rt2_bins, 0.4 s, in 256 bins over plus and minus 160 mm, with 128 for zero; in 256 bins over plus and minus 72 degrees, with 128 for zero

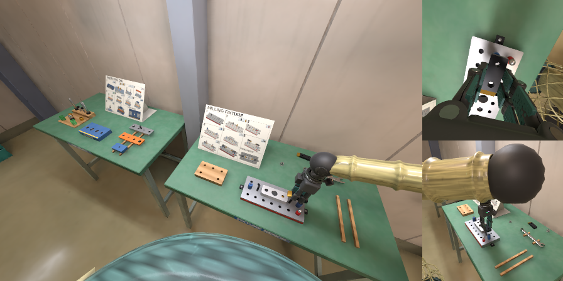R 550 -286 968, 0 0 -100, -98 18 1, 30. Base. Camera 129 19 1644, 69 17 -70, 24 -97 0

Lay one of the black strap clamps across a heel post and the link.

0 128 128 125 128 128 128 210 128 128 128
